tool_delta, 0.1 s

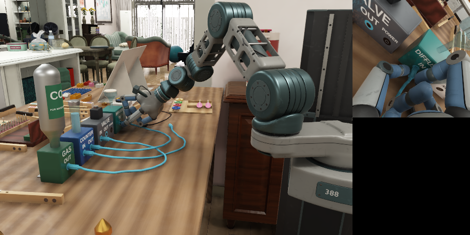R -179 344 1065, -76 63 14, 19 0 98, 22, tips 0 -17 157, 21 0 125, 0 24 160, 24 0 98. Base. Camera 380, 0 29 96, 100 0 0

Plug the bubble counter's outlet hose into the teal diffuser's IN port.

R500500500500500500496t500504500i500500500m500500498r500500499 B500500500
